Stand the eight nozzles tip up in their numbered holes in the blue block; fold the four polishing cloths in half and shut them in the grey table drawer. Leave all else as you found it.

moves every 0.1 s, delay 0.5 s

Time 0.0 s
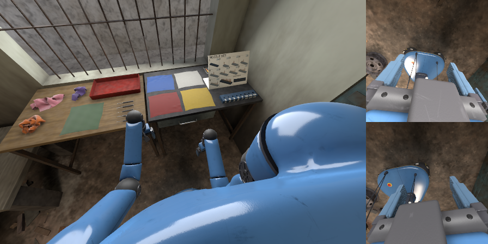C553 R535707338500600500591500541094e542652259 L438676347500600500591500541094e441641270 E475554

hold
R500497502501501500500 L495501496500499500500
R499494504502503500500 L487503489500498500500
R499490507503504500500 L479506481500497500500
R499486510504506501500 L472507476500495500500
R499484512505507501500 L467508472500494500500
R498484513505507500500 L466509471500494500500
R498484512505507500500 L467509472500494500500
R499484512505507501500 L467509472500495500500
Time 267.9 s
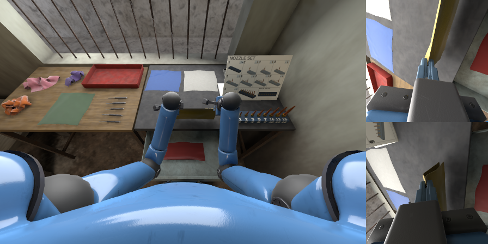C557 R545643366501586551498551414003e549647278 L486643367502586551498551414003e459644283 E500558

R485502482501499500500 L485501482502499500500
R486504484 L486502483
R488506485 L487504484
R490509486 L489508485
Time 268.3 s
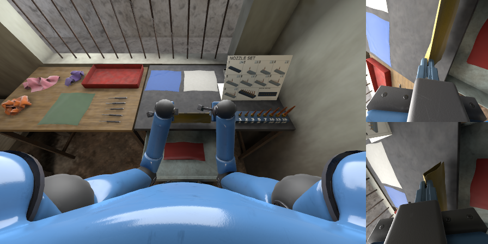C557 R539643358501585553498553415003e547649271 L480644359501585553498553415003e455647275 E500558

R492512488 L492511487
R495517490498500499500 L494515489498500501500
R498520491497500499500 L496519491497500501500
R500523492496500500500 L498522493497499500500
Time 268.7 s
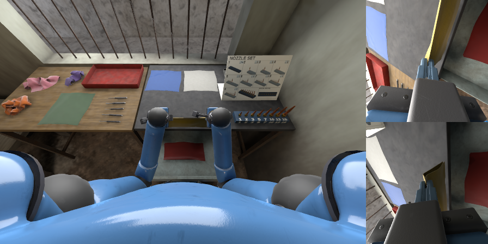C557 R533644352500584555499555416003e547650264 L474644352501584554499554416003e450650267 E500558

R500524493496500500500 L499523493496499500500
R500524494496500500500 L500523493496500500500
R501525493496500500500 L500523493497500500500
R501524493496501500500 L500523493497500500500
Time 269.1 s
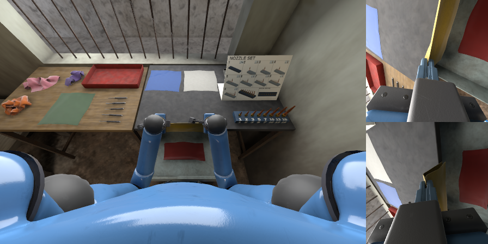C557 R529650346500585553500553415003e548651257 L470650346501585553498553415003e446651259 E500558

R501523493496501499500 L500522493496500500500
R500518495497500499500 L499518494
R500513497498500500500 L499512497498500500500
R501507498
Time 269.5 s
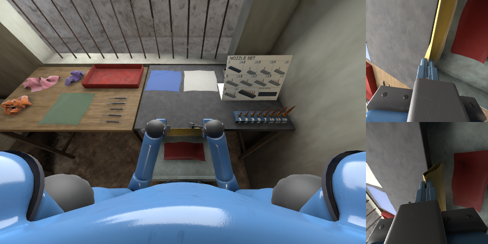C557 R529660343500587549500549413003e550652250 L470660343501588548499548412003e444651253 E500558

R501503500 L500501500
hold
hold
hold
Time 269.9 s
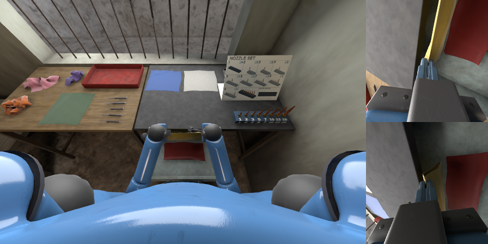C557 R529668340500589545500545411003e552651246 L470668340501589545499545411003e442652248 E500558

hold
hold
hold
hold
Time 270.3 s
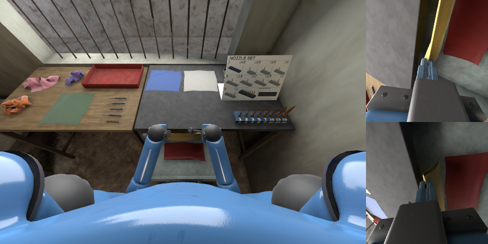C557 R529670340500590544499544410003e552651245 L470670340501590543499544410003e442652248 E500558

hold
hold
hold
hold
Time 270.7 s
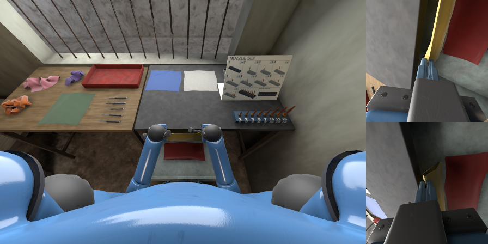C557 R529670340500590544499544410003e552651245 L470670340501590543499543410003e442652248 E500558

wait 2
R501505499 L500503499
R501509498498500499500 L500507498499499501500
R501512497 L500511497
R501515497498500499500 L500514497498500501500
R501516495498501500500 L500514495
R501514493498501500500 L500512493499499500500
R501513490 L499511490
R500512488 L499510488
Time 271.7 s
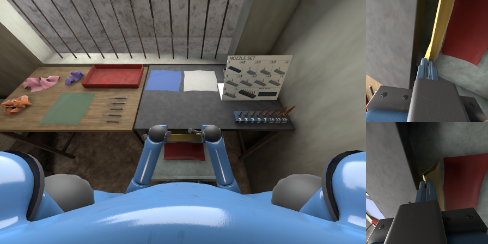C557 R529672339500590543500543410003e552651245 L470672339500590543499543410003e442651247 E500558

R501511487 L500509487
R501510487 L500509488
R501511487 L500509488
R501511488 L500509487
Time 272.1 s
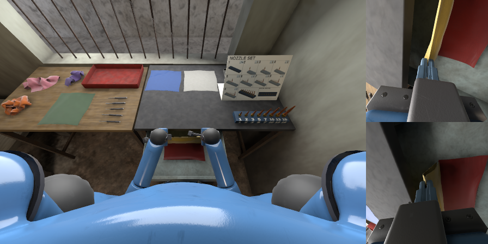C557 R529678337500591541499541409003e553651242 L470678337500591541500541409003e440651244 E500558

R501511488 L500509487
R501511487 L499510488
R501511487 L500510488
R500511488 L500510488
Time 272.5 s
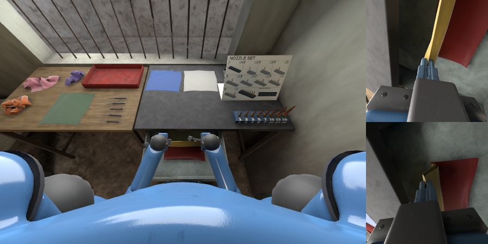C557 R529682331500591541499541409003e555650236 L470682331500591541499541409003e437651238 E500558

R500512488 L499510489
R501513488 L499511488
R501513488 L500511489
R501513489 L500511489
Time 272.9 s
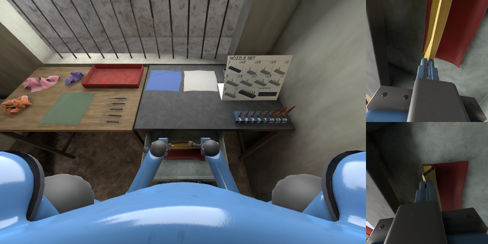C557 R529686326500591541499541409003e558649230 L470686327500591541500541409003e434650233 E500558

R501513489 L500511490
R501513489 L500512489
R501513489 L500512490
R501514489 L500512490
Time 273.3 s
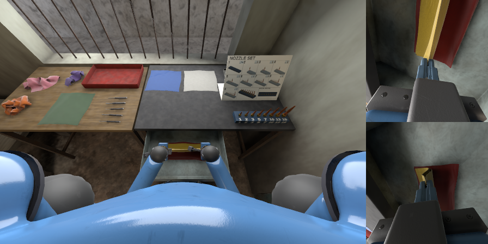C557 R529691321500591541499541409003e561648225 L470691321500591541499541409003e431648228 E500558

R501514490 L499512490
R501513490 L499512490
R501511492 L500509492
R501508494499500499523 L500506495500500500524
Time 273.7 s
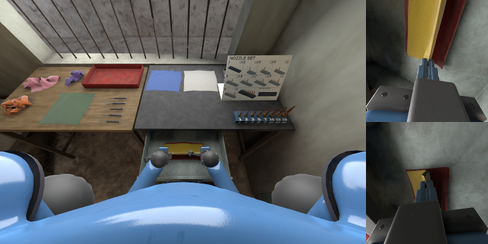C557 R529696316500591541499541409003e565646221 L470696316500591541500541409003e427647225 E500558

hold
hold
R501502499500500500500 L500500500
R500501500
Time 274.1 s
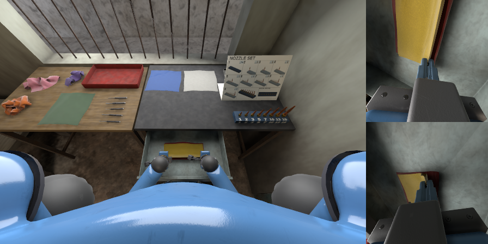C557 R529701312500591541499541409003e568645218 L470701312500591541499541409003e424645223 E500558

hold
R500500499499500500500 L500500499499500500500
R500500496496500500500 L500500496496500500500
R500500493493500500500 L500499493493500500500
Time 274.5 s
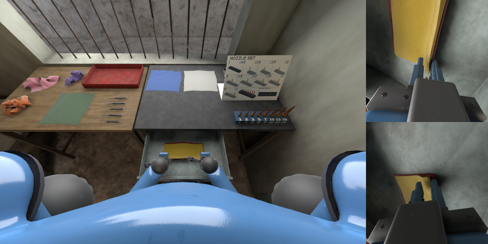C557 R529703311501591540499540409025e569644218 L469702311500591541499541409025e423645222 E500558

R500500491491500500500 L501499491491500500500
R500499490490500500500 L501500490490500500500
R500499489490500500500 L500500489490500500500
R500500489490500500500 L500499490490500500500
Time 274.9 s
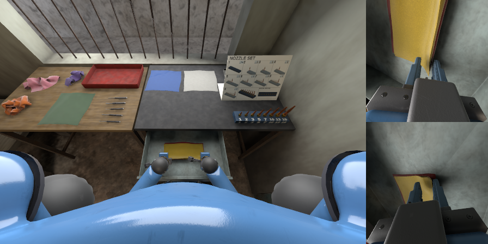C557 R529703310501592539499539408026e568644218 L469703311500592540499540408027e423645222 E500558

R500500491492500500500 L500499492492500500500
R500500494494500500500 L500499494494500500500
L500500496
L500500499499500500500
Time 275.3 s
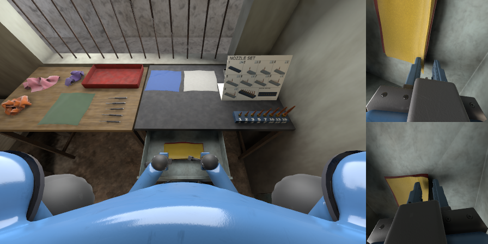C557 R529703307500596528499528404026e566645220 L470702307500596529499529404027e425646224 E500558

hold
hold
R500491500 L500491501
R500482502 L500482502
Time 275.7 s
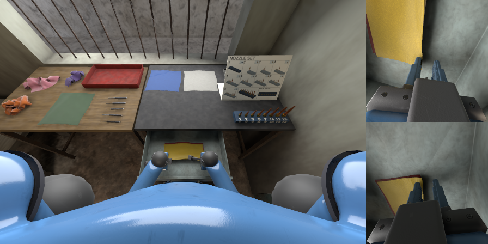C557 R529703303500599516499516401026e564646221 L470702303500599517499517401027e428647226 E500558

R500474504501499499500 L500474504501499500500
R500469507502498499500 L500469508502498500500
R500468514505495499500 L501468514505496499500
R501469519507493498500 L501469519508493498500
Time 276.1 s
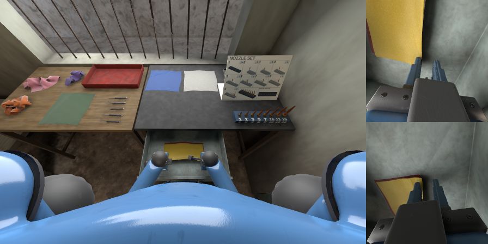C557 R529702303500599516499516401026e564646222 L469702303499599516499516401027e428647226 E500558

R501470521509492498500 L501470522509492497500
R501470523510492498500 L501471523509491497500
R501472524509491497500 L500473525509490497500
R501476526508490496500 L499476527509490497500
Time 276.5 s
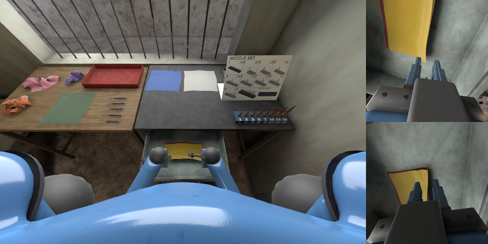C557 R529690305501598518502518402026e563647223 L470690306500598518502518402027e429648228 E500558

R502480529507489495500 L499481530508489495500
R502484532506489494500 L498484533506488494500
R502487534506488493500 L496487534505488494500
R503488535505488493500 L496488535505488494500
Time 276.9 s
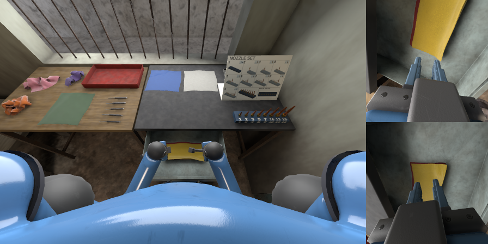C557 R530677315501595532515531406026e561648227 L470676316501595532515531406027e432649232 E500558

R503488535505488493500 L496489535505488493500
R502488535505487493500 L496489534505487493500
R502488534505487493500 L496488534505487493500
R502488534505488493500 L496488535505488493500
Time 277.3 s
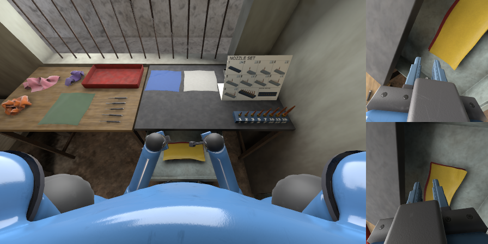C557 R530669326502592540530538413026e556650236 L470669327501591541531538413027e437651239 E500558

R502488535505488493500 L496488535505488493500
R502489535505488494500 L496488534505487493500
R502489534505488494500 L495489534505487493500
R502490534505488493500 L495490535505488494500
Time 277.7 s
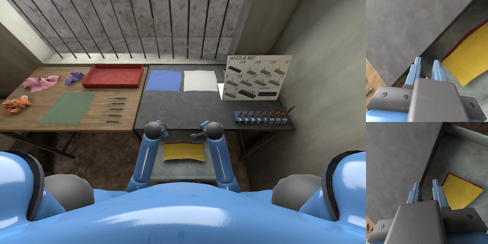C557 R532663344503588548553539425026e551652248 L468663345502587548554540426027e443652250 E500558

R502493535505489493500 L495494535504489494500
R501497535504490493500 L495497535504490493500
R500500535503490493500 L495500535504491492500
R501501535503491492500 L495501535503491492500
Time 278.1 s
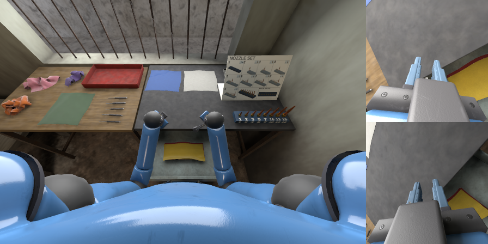C557 R533658359502584555570538440026e548651259 L466658360502584555571538441027e446651261 E500558

R501502535503491492500 L495502535503491493500
R501502535503491493500 L494502535503492493500
R501502535503491493500 L495502535503492493500
R500502535503492493500 L495502535503491493500
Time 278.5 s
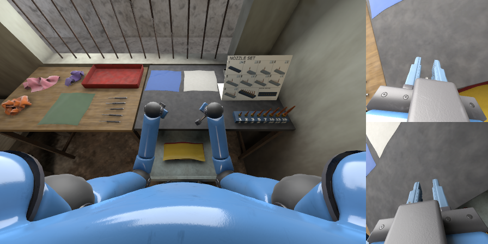C557 R534656375501580560583533455026e546649270 L464656376501580560583533456027e448649272 E500558

R500502535503492493500 L495503535503491493500
R501502535503491493500 L495503535503491492500
R501502535503491493500 L495502534503492492500
R500503535503492493500 L494502534503492493500
